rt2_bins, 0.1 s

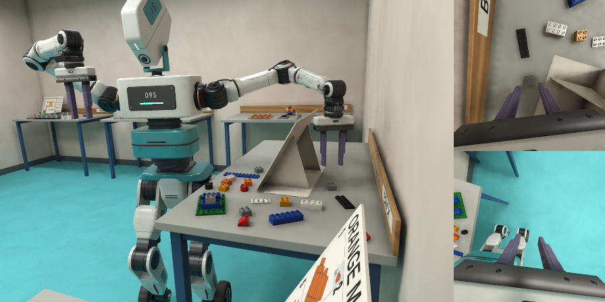R 319 -191 313, 0 0 -100, 0 -100 0, 48. L 165 687 105, 0 0 -100, 19 -98 0, 48. Base. Camera 1298 553 411, -95 -21 -22, -21 98 -5

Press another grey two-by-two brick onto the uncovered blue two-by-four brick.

0 128 128 128 128 128 128 160 128 128 117 128 128 128 158 128 128 128
